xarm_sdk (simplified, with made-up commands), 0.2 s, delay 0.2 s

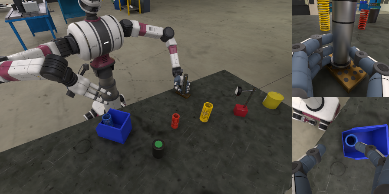R 447 -281 265, -20 42 -88, 90 43 0, 53, tips 0 -36 144, 23 98 133, 0 34 146, -23 102 129. L 584 304 40, 77 -64 -1, -64 -77 -3, 25, tips 0 23 144, 23 -20 145, 0 -20 145, -23 -23 146. Camera 1036 -451 728, -56 49 -66, 68 73 -3
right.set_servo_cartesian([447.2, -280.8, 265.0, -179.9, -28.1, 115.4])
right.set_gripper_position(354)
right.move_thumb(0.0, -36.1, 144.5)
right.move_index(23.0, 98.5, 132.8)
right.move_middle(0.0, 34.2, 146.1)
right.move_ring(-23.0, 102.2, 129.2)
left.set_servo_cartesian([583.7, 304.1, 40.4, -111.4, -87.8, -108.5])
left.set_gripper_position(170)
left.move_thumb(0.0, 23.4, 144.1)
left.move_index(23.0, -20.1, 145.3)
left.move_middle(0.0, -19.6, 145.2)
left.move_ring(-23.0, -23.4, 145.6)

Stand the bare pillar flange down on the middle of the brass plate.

right.set_servo_cartesian([447.0, -280.9, 265.2, -179.9, -28.1, 115.4])
right.set_gripper_position(357)
right.move_thumb(0.0, -36.6, 144.5)
right.move_index(23.0, 101.9, 129.4)
right.move_middle(0.0, 33.6, 146.2)
right.move_ring(-23.0, 101.9, 129.4)
left.set_servo_cartesian([583.7, 304.1, 39.4, -113.8, -87.9, -106.1])
left.set_gripper_position(264)
left.move_thumb(0.0, 36.4, 149.6)
left.move_index(23.0, -55.3, 148.4)
left.move_middle(0.0, -42.7, 150.8)
left.move_ring(-23.0, -53.5, 149.6)
